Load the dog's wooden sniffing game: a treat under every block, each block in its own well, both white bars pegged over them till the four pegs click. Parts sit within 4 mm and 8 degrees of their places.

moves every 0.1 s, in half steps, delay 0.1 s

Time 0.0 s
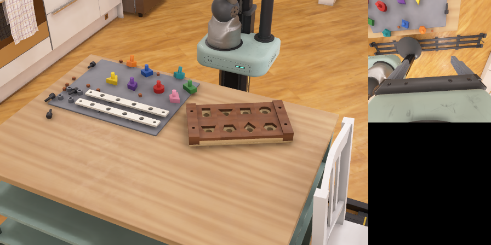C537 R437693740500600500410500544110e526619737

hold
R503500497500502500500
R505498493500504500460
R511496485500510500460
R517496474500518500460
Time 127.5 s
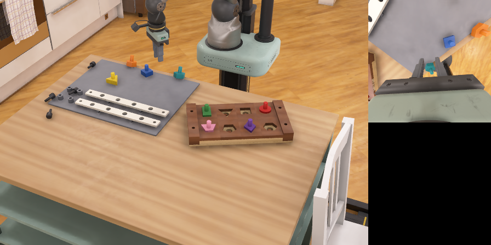C537 R468743687500600500457500590028e522621722

R453534552500510500500
R466526537500508500500
R480516523501506502500
R489508509
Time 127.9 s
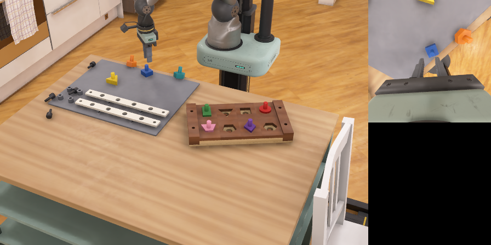C537 R457751699500600500464500593028e513624719

hold
R500500500
hold
hold
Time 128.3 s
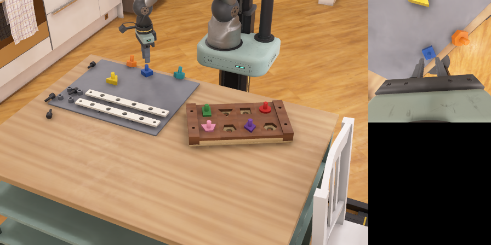C537 R456752700500600500465500594028e512624718

R499504498
R499510498
R499522498499500498500
R502534499
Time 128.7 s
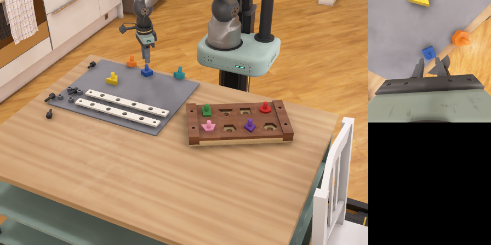C537 R456753700500600500465500594028e511625718

R502538499
R500536500
R499526498
R500516500
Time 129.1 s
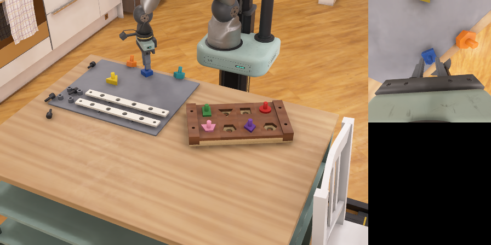C537 R456760700500600500465500594028e506628714

R500506500
R500502500
R500500500500500500472
hold
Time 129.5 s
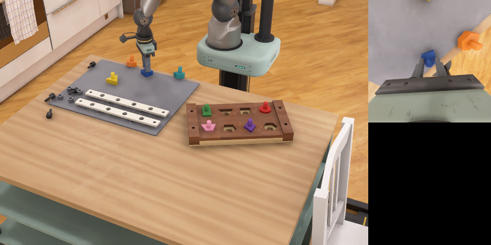C537 R456762700500600500465500594028e504629713

R500500500
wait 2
R500498500
R500494500
R503486497
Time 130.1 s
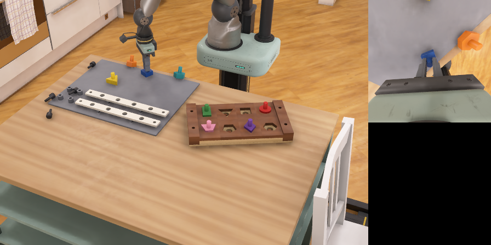C537 R456762700500600500465500594014e504629713

R506476495
R517466486500496500500
R530460474500490500500
R549458459500486500500
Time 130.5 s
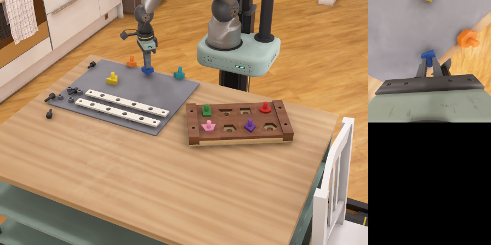C537 R457757698500600500464500593014e509626715

R563458447500482500500
R571464438500478500500
R577472436502478499500
R580482433500478497500
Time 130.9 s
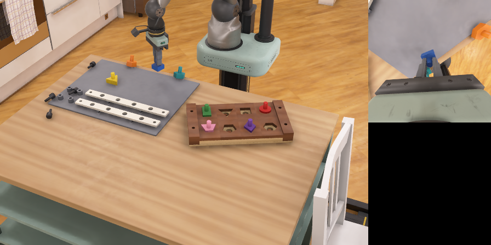C537 R470749687500600500452500588014e521622720

R583490430499476498500
R581496429500476500500
R581500429500476500500
R581500429499476498500
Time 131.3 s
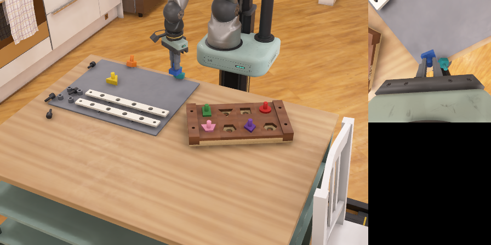C537 R488746673500600500437500578014e527621720

R584500429499476498500
R584500429499476498500
R583500430500476500500
R583500430500476500500
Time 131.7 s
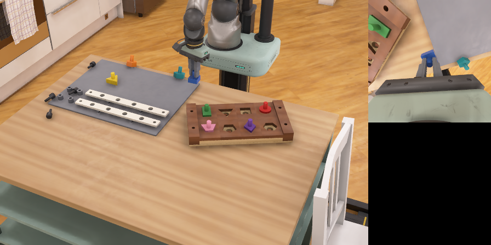C537 R507746657500600500424500565014e530622715

R581500429499476498500
R581500429499476498500
R583502430499476498500
R584506429500476500500
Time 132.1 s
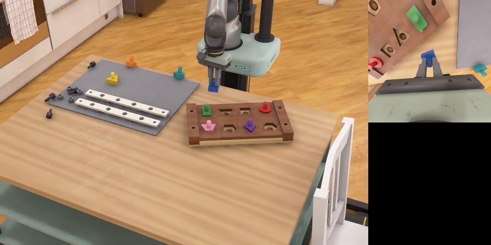C537 R525746642500600500414500550014e534624706

R580508430500478500500
R574512435499480498500
R565518446499482498500
R548522461500486500500
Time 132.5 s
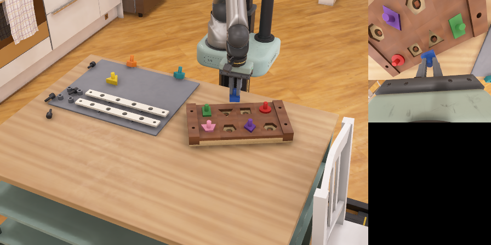C537 R543748627500600501406500535014e538629695

R530524474498490501500
R515520484
R506512495
R500506500
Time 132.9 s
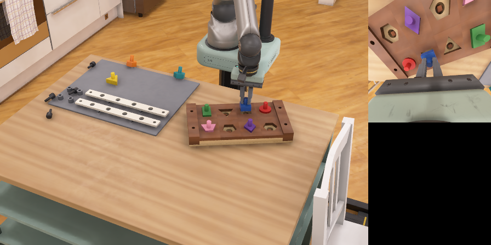C537 R550752620500600500404500527014e541634687

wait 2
R500500500
hold
R501502502
R503504503502498499500
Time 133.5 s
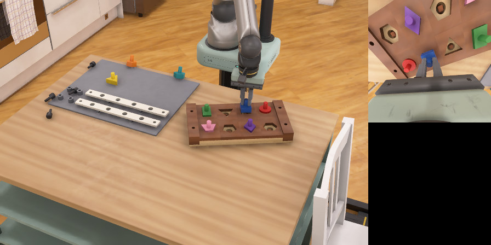C537 R550753620500600500404500527014e541634687

R503508503
R501510502
R500510500
R500510500
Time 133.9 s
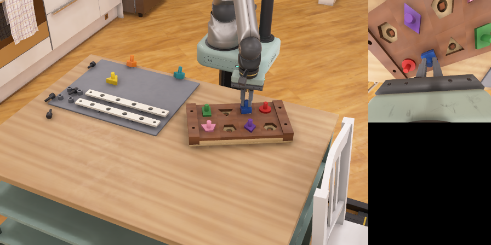C537 R551755621501600501404500527014e541635686

R498512501
R498512501
R500510500
R500506500
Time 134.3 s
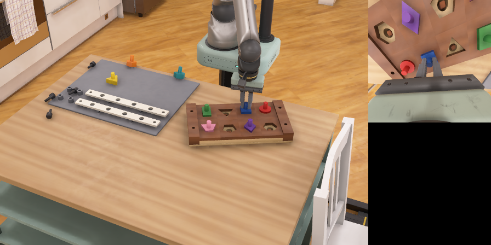C537 R551758621501600501404500527014e541636685

hold
R500502500
hold
R500502500500500500511
hold
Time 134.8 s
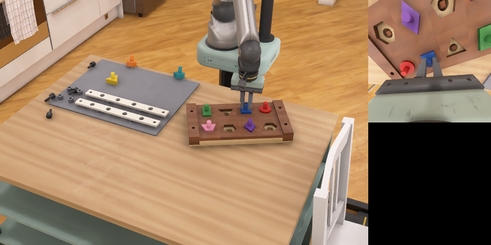C537 R551758621500600500404500527015e541636684

hold
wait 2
R500496500
R500492500
R500484500
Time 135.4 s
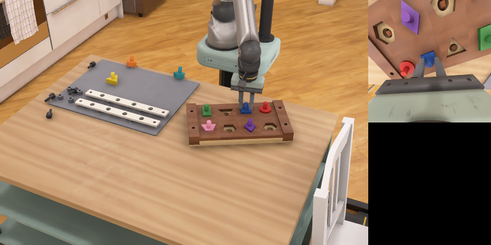C537 R551758621501600500404500527025e541636684

R500476500
R498466501
R498460504
R489462515502502499500
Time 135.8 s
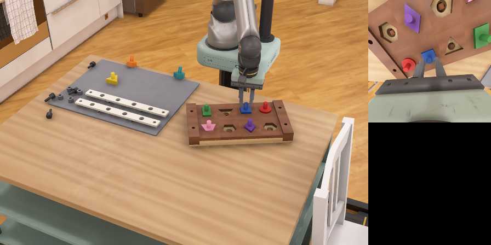C537 R551753621501600500404500527025e540634688

R475468530504502499503
R460474548506502498500
R450480565509504498500
R441486578510506496500
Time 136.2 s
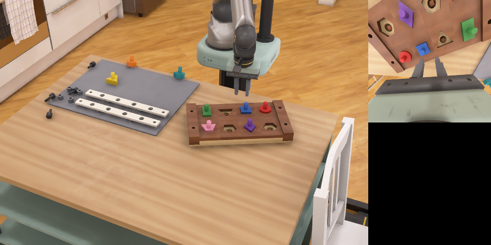C537 R545745627502600503404501528028e538629695

R435492584510506496500
R433496588510506496500
R433498588512506495500
R432498586513504497500
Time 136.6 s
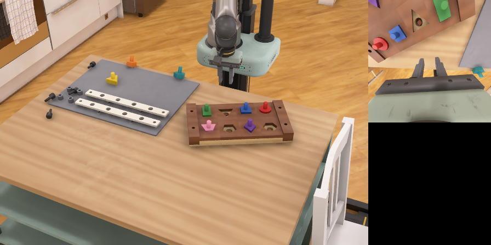C537 R532743645505599510405501532028e534624706

R432498586511504498500
R433500588511506498500
R433502588510506496500
R433506585510506496500
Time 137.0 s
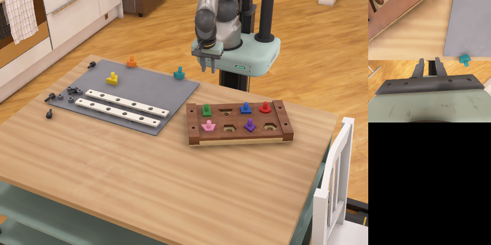C537 R517743664508598518407501536028e531622715

R435510586511504498500
R436518582511504498500
R438526578511504498500
R446528569510504499500
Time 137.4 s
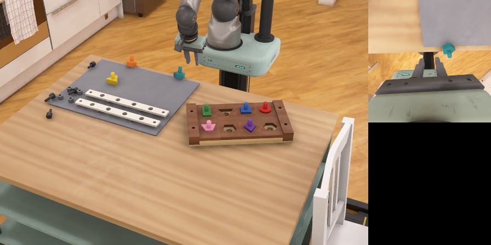C537 R502745683511596525408501540028e527621719

R458524555507504499500
R472516538506502500500
R482510521
R491504511503500500500
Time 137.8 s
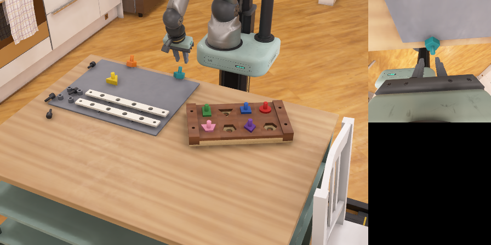C537 R492751695513595530409499542028e522622716

hold
hold
hold
R500506497
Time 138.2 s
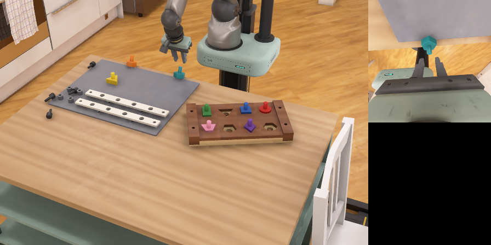C537 R491751697513594531409499542028e521623716

R500514497
R499526498498502501500
R497536500497502500500
R499538498
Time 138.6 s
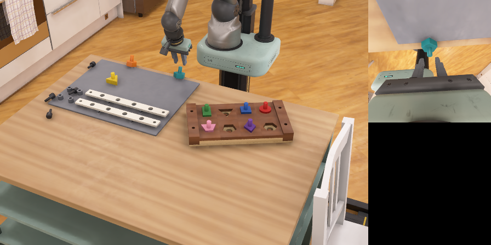C537 R491754696513594530409499542028e520624713

R500534500
R500522500
R500512500
R500506500
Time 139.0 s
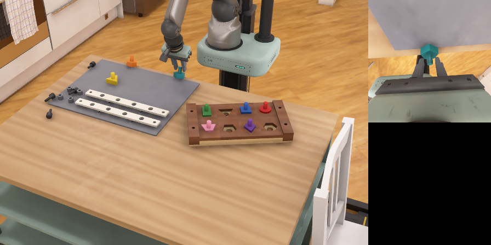C537 R491761696514595530410500543028e516627708

hold
hold
R500500500500500500472
hold
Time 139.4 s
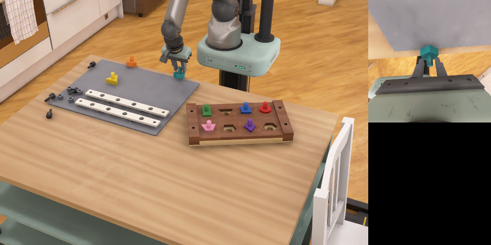C537 R491762696513595530410500543028e515627707

hold
hold
hold
R500496500
R500490500
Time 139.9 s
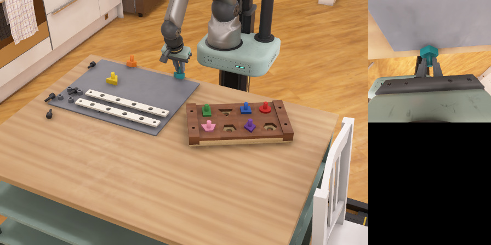C537 R491762696514595530410500543014e515627707

R500482497
R503474492500502500500
R510462481502504499500
R515452468500506497500
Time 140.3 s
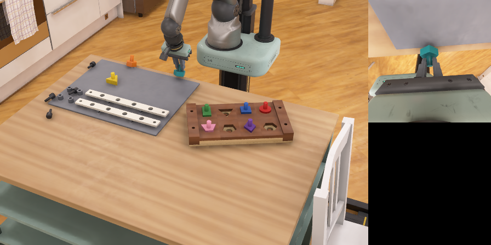C537 R491758695514595530410499543014e517625710

R520444453502510496500
R525438441503512495500
R530442428503514495500
R532448421503516495500
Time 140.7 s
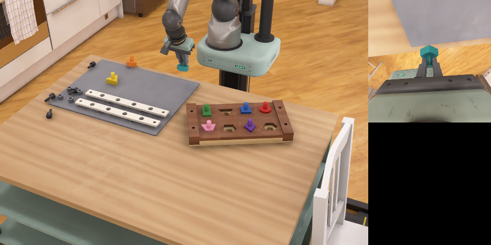C537 R496746686518594530413501549014e523623714

R535462416502518493500
R538474413503518492500
R539486408505518493500
R540494403505518493500
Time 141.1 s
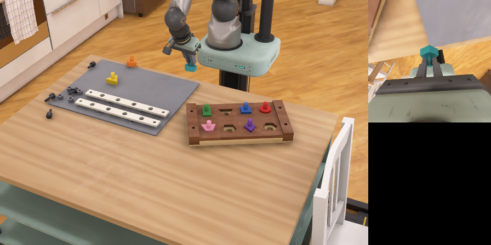C537 R503737668526592529420503560014e523624709

R540500403503518492500
R540500403503518492500
R540500403505518493500
R540500403506520492500
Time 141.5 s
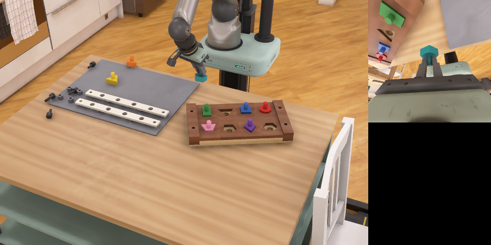C537 R513736646535589529429505570014e521630696

R540502403506518492500
R540504403508518493500
R540508406508518493500
R539516408506518492500
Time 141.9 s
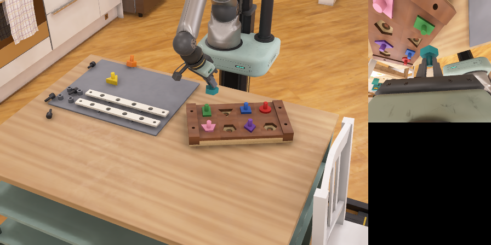C537 R522737625543585529440504580014e520640682

R537526412506516492500
R535536416508516493500
R532542427506514495500
R527544439505510496500
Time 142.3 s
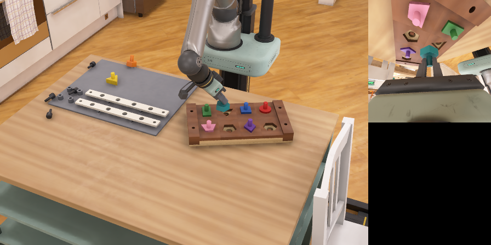C537 R530742606551581528450502587014e520654668

R517540459503508497500
R509532474
R505520488499502498500
R502512496
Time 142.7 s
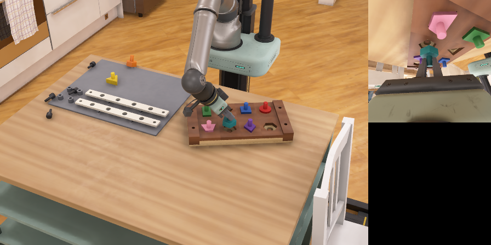C537 R534750596555579527455500590014e520665660

R498506501
hold
hold
hold
R500502500
